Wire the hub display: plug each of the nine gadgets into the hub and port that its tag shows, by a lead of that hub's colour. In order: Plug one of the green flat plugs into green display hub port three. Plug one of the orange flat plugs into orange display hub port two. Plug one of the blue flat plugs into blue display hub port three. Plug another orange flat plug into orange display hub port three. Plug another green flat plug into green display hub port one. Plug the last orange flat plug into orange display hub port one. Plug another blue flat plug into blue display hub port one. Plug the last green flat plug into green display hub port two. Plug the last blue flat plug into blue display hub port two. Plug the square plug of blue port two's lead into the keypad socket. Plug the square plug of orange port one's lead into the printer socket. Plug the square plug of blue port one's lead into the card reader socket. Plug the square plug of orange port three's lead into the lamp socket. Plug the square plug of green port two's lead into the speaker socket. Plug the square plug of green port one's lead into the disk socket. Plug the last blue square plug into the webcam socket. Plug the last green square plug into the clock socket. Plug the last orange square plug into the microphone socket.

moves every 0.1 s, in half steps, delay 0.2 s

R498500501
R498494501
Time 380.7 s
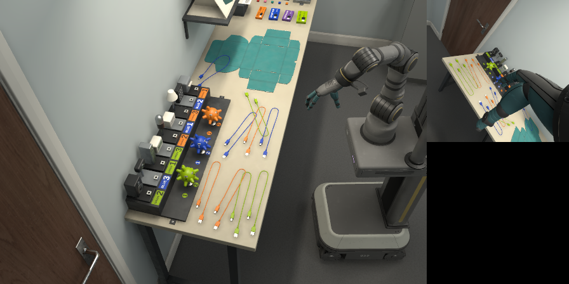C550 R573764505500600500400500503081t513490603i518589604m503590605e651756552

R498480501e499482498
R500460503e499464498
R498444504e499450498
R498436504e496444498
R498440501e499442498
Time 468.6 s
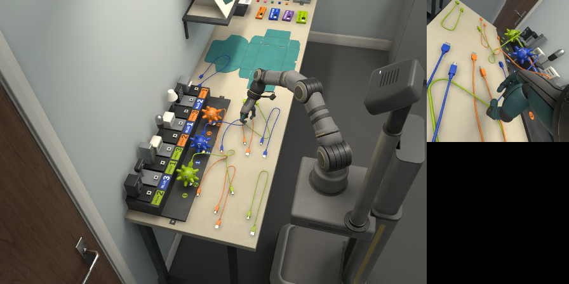C550 R513859580505600493421499439010t514523591i514555591m505536562e567779542

hold
R500500500
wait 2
R500526500500502500500
R500550500501504502500
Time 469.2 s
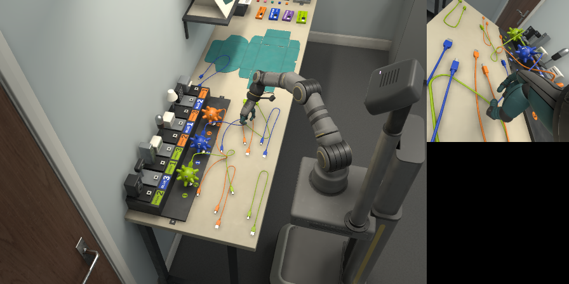C550 R513861580506600493421500438010t514523591i514555591m505536562e566781542

R502560499
R502550499
R500532500
R500518500t500503500i500498500
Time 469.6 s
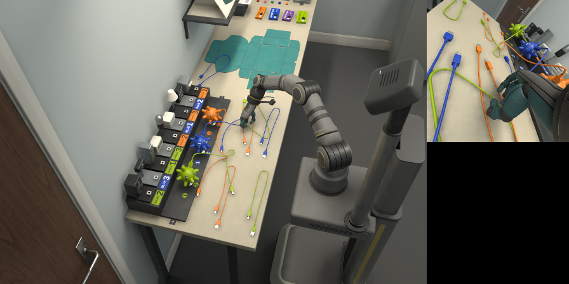C550 R513868580505600493420500439010t514523591i514555591m505536562e566783543

Rt500505500i500495500
hold
Ri500495500
Ri500495500
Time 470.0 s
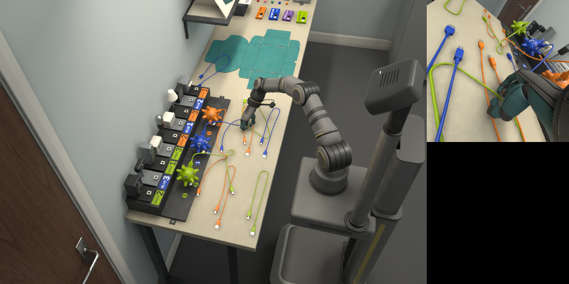C550 R513871580505600494420500440006t514526590i515553591m505536562e566785544

hold
Rt500502500i500495500
Rt500503500i500495500
Rt500503500
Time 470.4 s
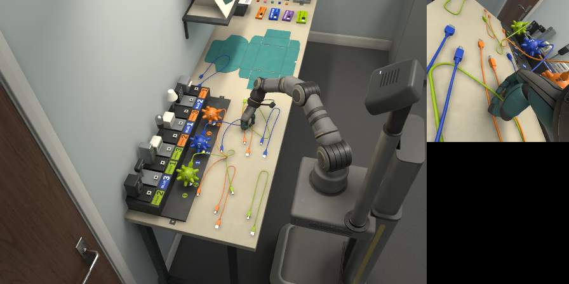C550 R513871580505600494420500440002t514528590i515548591m505536562e566785544

Rt500504500i500495500
Rt500504500i501495499
Rt500504500
Rt500500499i500499499
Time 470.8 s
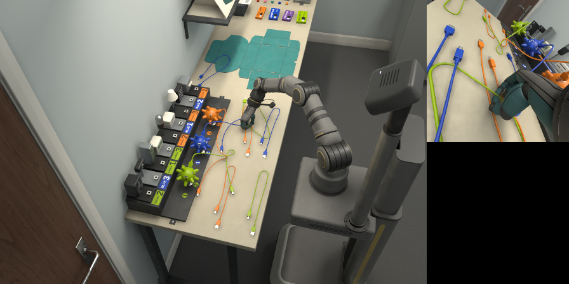C550 R513871580505600494420500440000t514531591i516544592m505536562e566785544

Rt501503498i501496498m500500499
Rt501506496i501493496m500500497
Rt501508496i501492495
Rm500500497
R505494494499498498500m500500497
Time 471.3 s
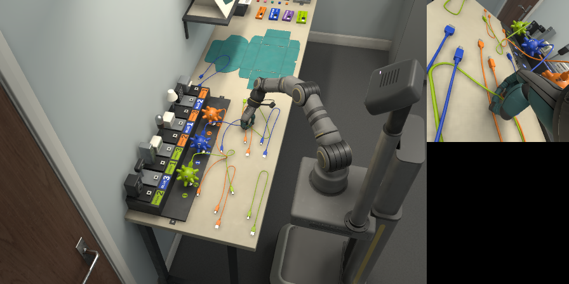C550 R513871580505600494420500440000t515532590i516544591m505536561e566785544

R515484487499496498500i498493496
R526470478500492500500m500500497
R538458470500490500500
R544452465500488500500m500500497
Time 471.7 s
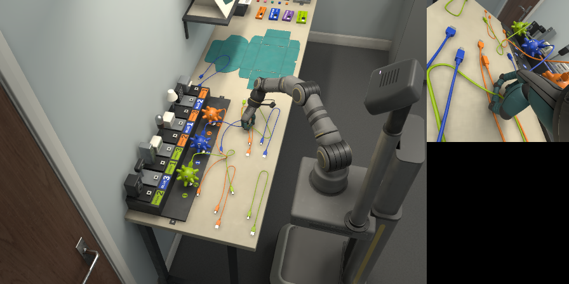C550 R514870579505600493421500439000t516532590i520542591m505536558e566784544

R549448465500488500500
R549448465500490500500
R551448465500490500500m500501499
R552450467499492498500m500501499
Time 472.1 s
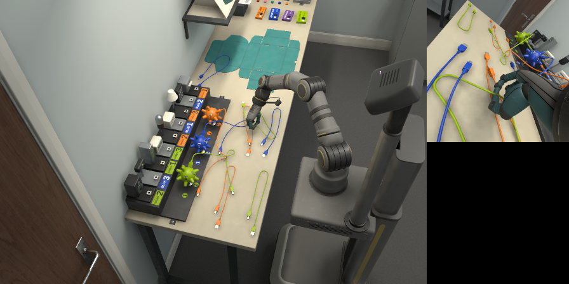C550 R520863574505600494424500435000t516532590i519542591m505536554e570775540

R555452467499492498500
R555452467
R556454469
R558454470
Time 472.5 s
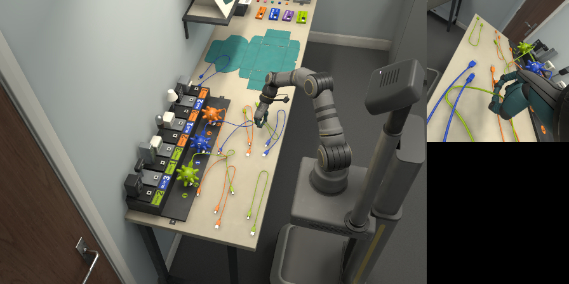C550 R528855569506600494427500431000t516532590i519542591m505537553e575766535

R559454472
R558454475498502501500
R556450479498506501500
R551446485499510498500
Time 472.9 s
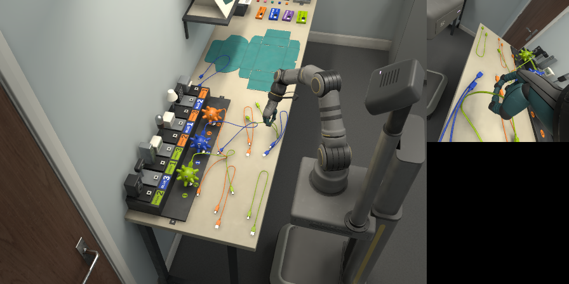C550 R538848564506600494428500430000t516532590i519542591m505537553e580759529

R544438493499514498500
R531432505499518498500
R518430514500522500500
R503428525500526500500
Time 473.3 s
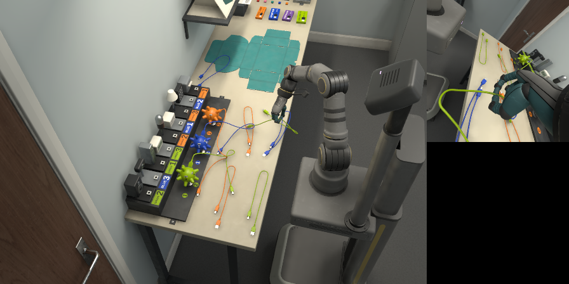C550 R546840562505600494425500434000t516532590i519542591m505537553e583753521

R496430532500528500500
R490430537500528500500
R489432535498528501500
R488444531500524500500
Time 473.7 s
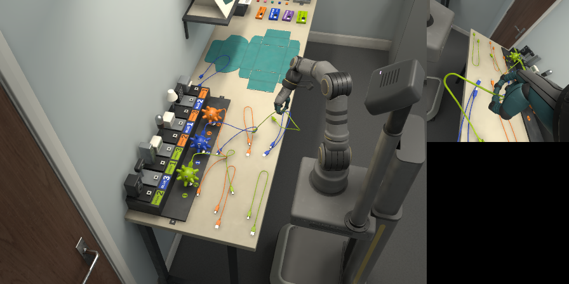C550 R548829564505600493417500444000t516532590i519542591m505537553e584750516

R490456524500518500500
R493474515
hold
hold
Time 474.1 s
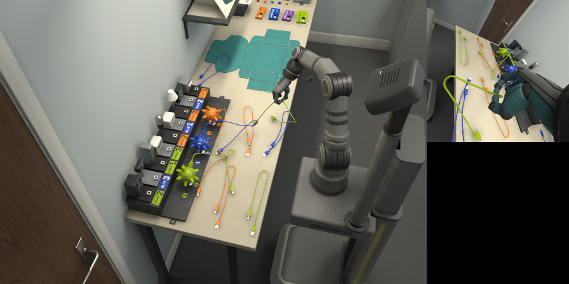C550 R546820569504600493410500456000t516532590i519542591m505537553e584750515

hold
hold
hold
hold
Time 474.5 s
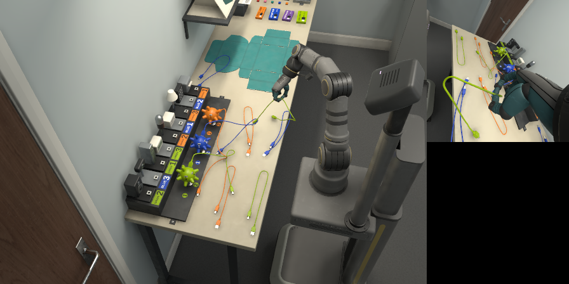C550 R546818570503600493410500457000t516532590i519542591m505537553e584750515

hold
R497500500
hold
hold
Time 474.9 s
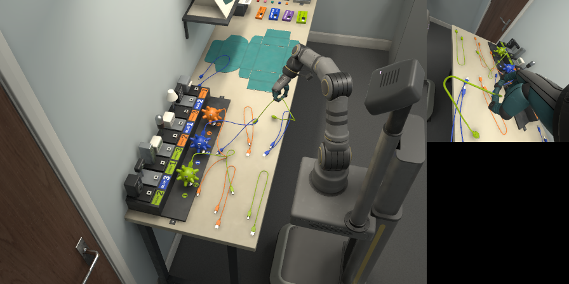C550 R546818570503600493410500457000t516532590i519542591m505537553e584750515

hold
hold
hold
hold
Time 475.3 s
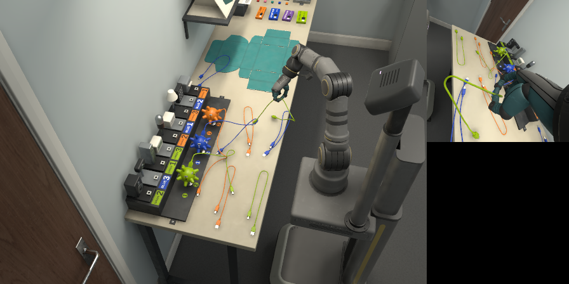C550 R546818570503600493410500457000t516532590i519542591m505537553e584750515

hold
hold
hold
hold
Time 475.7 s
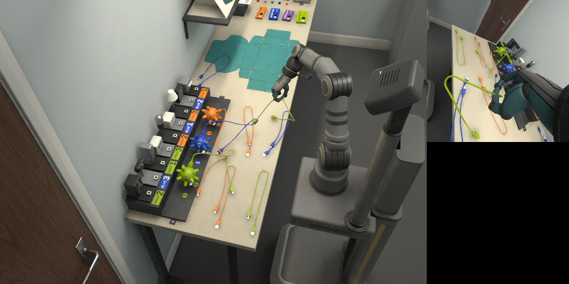C550 R546818570503600493410500457000t516532590i519542591m505537553e584750515

hold
hold
hold
hold
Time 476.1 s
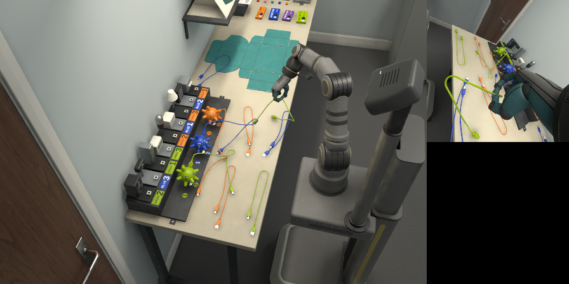C550 R546818570503600493410500457000t516532590i519542591m505537553e584750515

hold
hold
hold
hold
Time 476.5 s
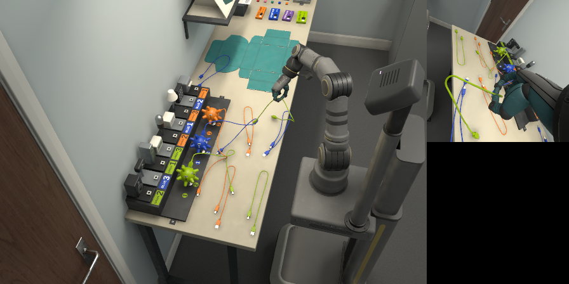C550 R546818570503600493410500457000t516532590i519542591m505537553e584750515

hold
R508498511500506500500
R519496523500512500500
R537494540500522500500
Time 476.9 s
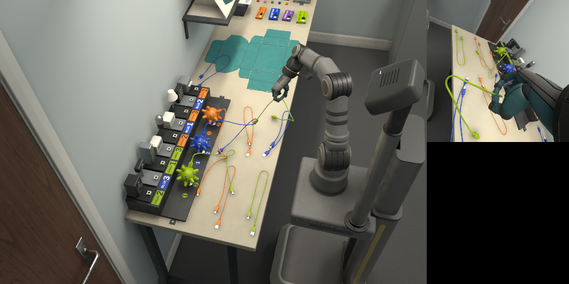C550 R546818570503600493410500457000t516532590i519542591m505537553e584750515

R550492555500528500500
R555490566499534498500
R553490573499538498500
R543490580500540500500
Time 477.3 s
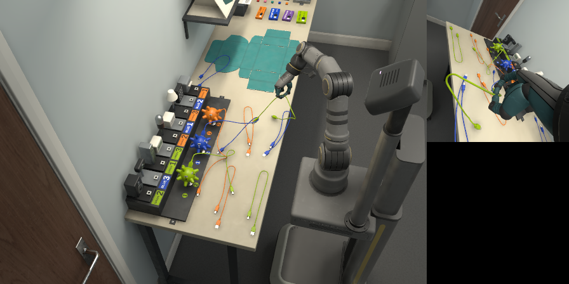C550 R550817575503600492406500466000t516532590i519542591m505537553e586750517

R530490585500542500500
R515492588500542500500
R499494590500542500500
R486496589500540500500
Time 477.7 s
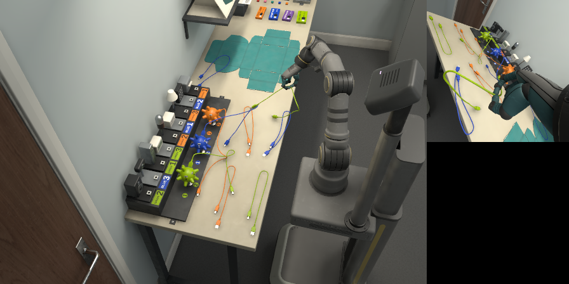C550 R558816587501600491401500486000t516532590i519542591m505537553e588753522

R473496589500540500500
R458498582500536500500
R447502573503534500500
R433506561503528500500
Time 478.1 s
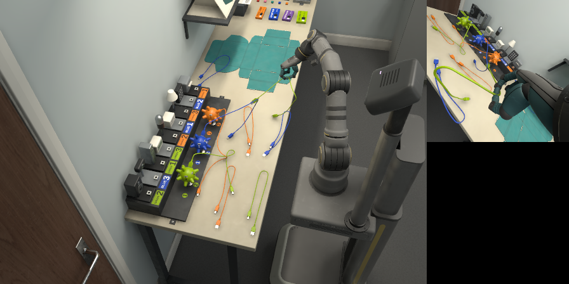C550 R557815601499600490400500508000t516532590i519542591m505537553e587759529

R426510549503524500500
R433510537501516502500
R448508523500512500500
R468506514
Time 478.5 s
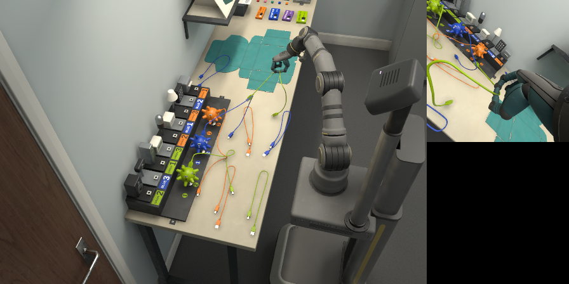C550 R548816612498600491403500525000t516532590i519542591m505537553e583765535

hold
hold
hold
hold
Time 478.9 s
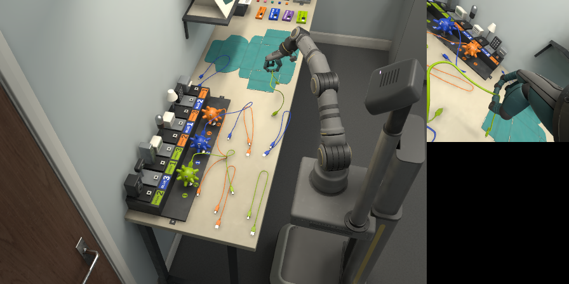C550 R542817615497600491404500529000t516532590i519542591m505537553e580768537

hold
hold
hold
hold
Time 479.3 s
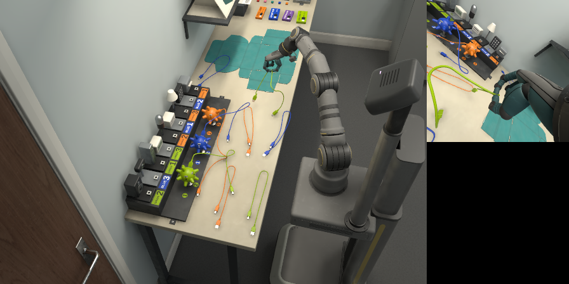C550 R541817615497600491404500530000t516532590i519542591m505537553e580768537

hold
hold
hold
hold
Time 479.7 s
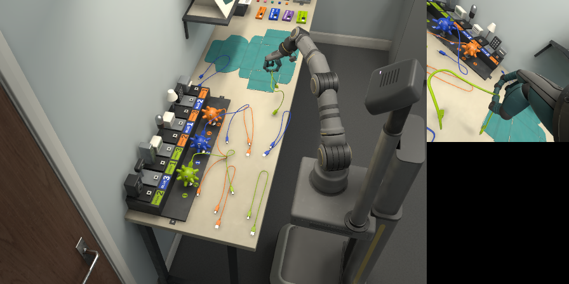C550 R541817615497600491404500530000t516532590i519542591m505537553e580768537

hold
hold
hold
hold
